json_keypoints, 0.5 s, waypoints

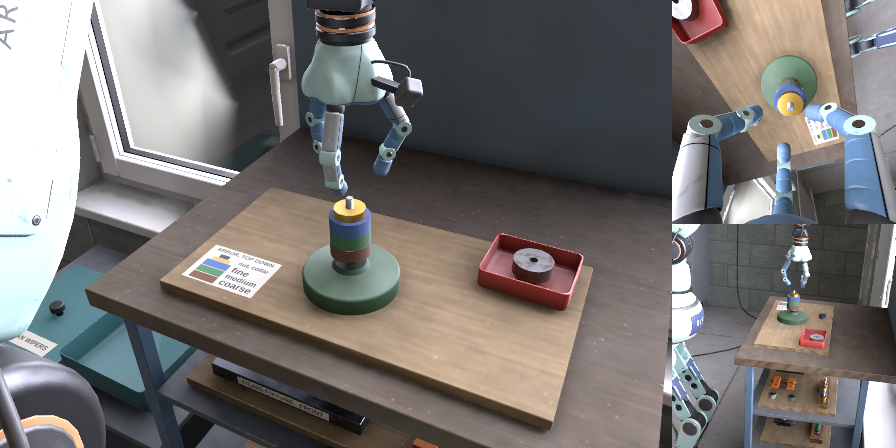R 466 41 175, 1 -1 -100, -61 79 -1, 56, tips 0 -36 146, 31 18 146, -31 18 146. Base. Camera -65 -233 494, 73 40 -55, 47 -88 -3
{"arm": {"points": [464.6, 41.9, 294.6, 489.2, 11.4, 175.1, 442.7, 71.1, 174.2], "thumb": [0.0, -35.7, 146.3], "index": [31.5, 18.0, 146.2], "middle": [-31.0, 17.7, 146.4]}, "base": [0.0, 0.0, 0.000]}

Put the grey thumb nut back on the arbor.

{"arm": {"points": [543.9, 77.0, 250.4, 566.8, 56.0, 130.7, 522.0, 95.9, 130.2], "thumb": [0.0, -28.1, 146.3], "index": [24.6, 14.5, 146.2], "middle": [-23.1, 13.4, 145.8]}, "base": [-0.2, 0.2, 0.000]}
